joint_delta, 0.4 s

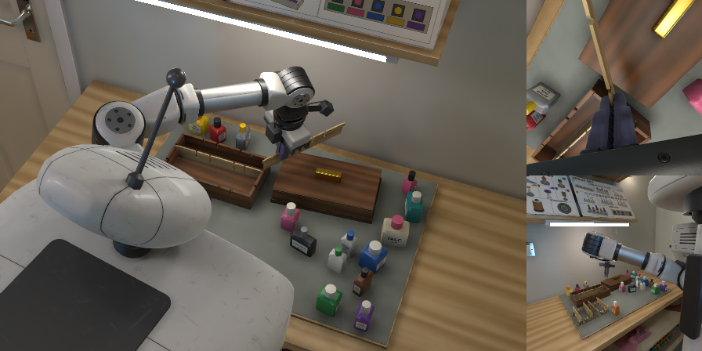R joints -59 110 94 99 80 84 -12, 766 107 117, 8 14 -99, -45 -88 -16, 2. Torso joints 619. Base. Camera -230 -414 1303, 58 33 -75, 51 -86 1

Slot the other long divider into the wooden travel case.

R446499476521451545134498 B500500500
